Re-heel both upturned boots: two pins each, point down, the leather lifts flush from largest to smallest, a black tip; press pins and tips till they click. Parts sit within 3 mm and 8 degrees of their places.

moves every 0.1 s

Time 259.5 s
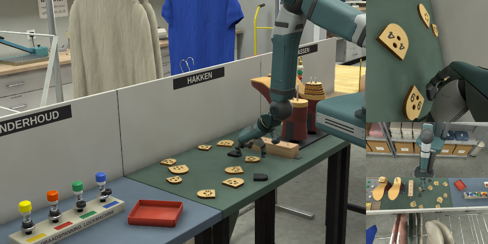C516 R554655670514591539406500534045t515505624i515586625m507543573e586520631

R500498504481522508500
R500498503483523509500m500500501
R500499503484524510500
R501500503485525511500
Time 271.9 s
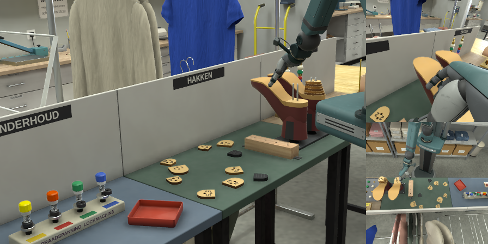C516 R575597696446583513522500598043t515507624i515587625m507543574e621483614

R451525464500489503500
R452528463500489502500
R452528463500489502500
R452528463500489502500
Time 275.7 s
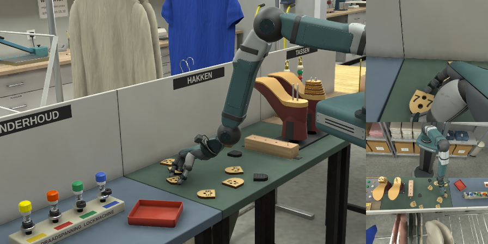C516 R488659629449582472451500587029t515515625i515575626m507543570e561536607

R497498500509487485500t500504499
R496498500512483484500
R496499499513480484500
R497499499514479485500
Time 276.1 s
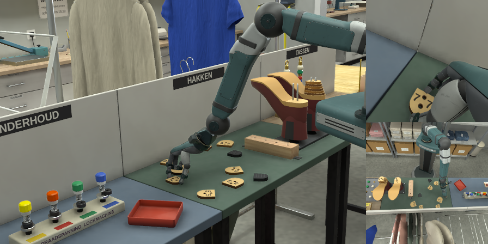C516 R488659629477595478430499571029t516515624i515575626m507543569e562533606

R497499498514478487500
R497499498514477489500
R498500497515477491500
R498500497515476492500
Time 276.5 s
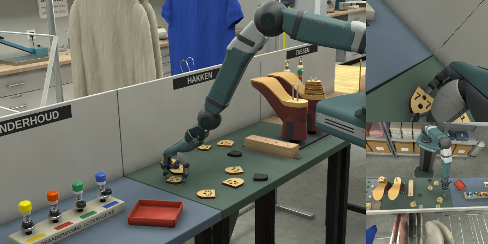C516 R488658629495600493412499547029t516515624i515575626m507543569e561532605

R499500497516476493500
R499500497517476495500
R500501496517476497500
R501501496518477499500
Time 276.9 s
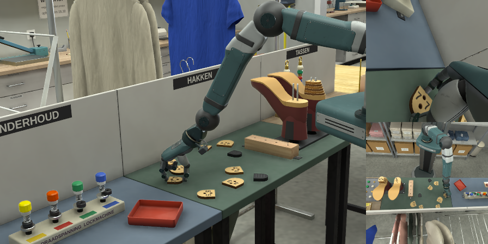C516 R488658628502598518401500512029t516515624i515575626m507543569e561532603

R501501497518478500500
R502501497519478501500
R502502497520479502500
R502502497519482504500
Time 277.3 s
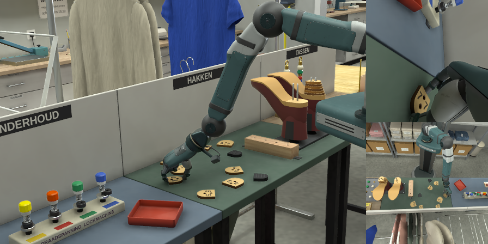C516 R488658628488588547403500476029t516515624i515575626m507543569e560532601

R503503498516486504500
R502502499511491503500
R501501499506495502500
R501501500503498501500
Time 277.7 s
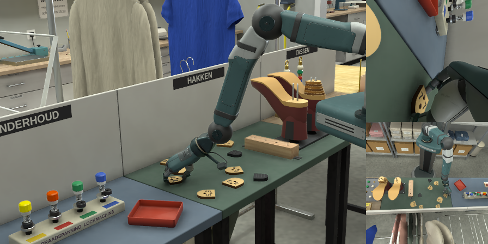C516 R488659627478579557407500464029t515515624i515575626m507543569e559534600

hold
hold
R500500500
Rt500503500
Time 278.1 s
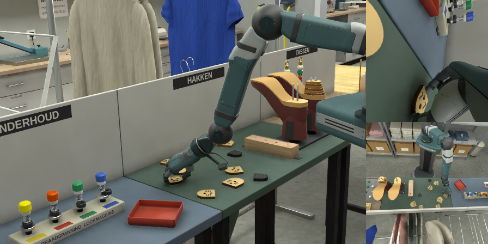C516 R488659627478579557407500464029t515515624i515575626m507543569e559534600

Rt500501500i500499500
R500498500t500499500i500501500
R500493501498502499500t500497500i500504500
R499488501495504498500t500495500i500505500
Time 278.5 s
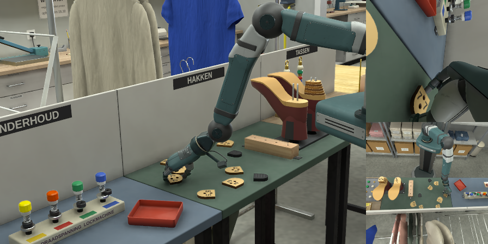C516 R488657628480581556406500466032t515513624i515577626m507543569e560533600

R499490502489510497500t500492500i500510500m500500503
R498495502483515496500t500496500i500507500m500500504
R498498503480519496500m500500504
R497498503480521497500m500500503
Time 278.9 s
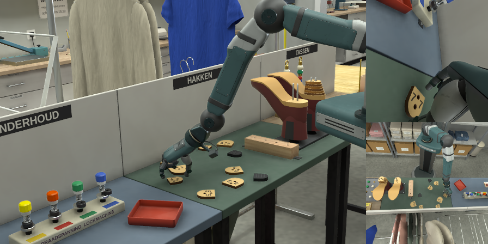C516 R488655628495593536401499489041t515508624i515585626m507543572e561529601

R498498503481522498500
R499499503481523500500
R499499503482523502500
R500500503483523504500
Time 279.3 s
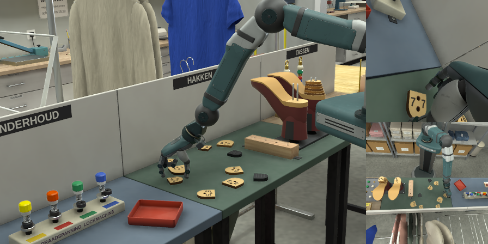C516 R487655628502600509403500523040t515508624i515585626m507543574e562529602

R501500503484524505500
R501500503484524506500
R501500503484524508500
R502500502485524510500
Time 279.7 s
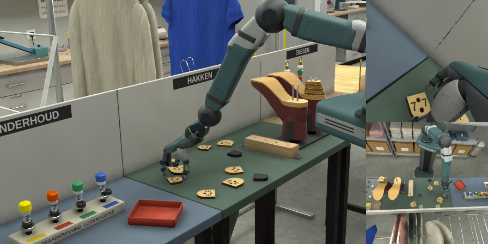C516 R487655628490599486417500556040t515508624i515585626m507543574e562530604

R503500502486523511500
R503501502486522513500
R503502502487521514500
R503501501487520516500
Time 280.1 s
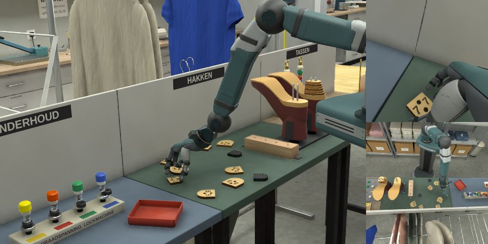C516 R487655628464590474440500580040t515508624i515585626m507543574e562530606

R503502501488518518500
R503503501488516520500
R503502500489515522500
R503503500490513522500
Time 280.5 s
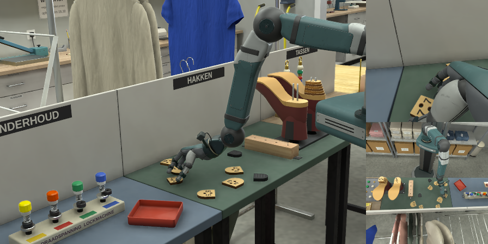C516 R487655628433569472461500592040t515509624i515585626m507543574e561536607

R503503500492509520500
R502503500494507516500
R501502500496504511500
R501500500498502506500
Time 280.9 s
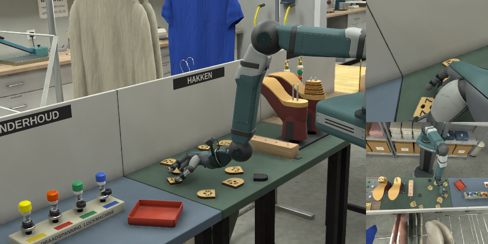C516 R488656628418551473469500595040t515509624i515585626m507543574e560545608

hold
R500500500500500501500
hold
hold
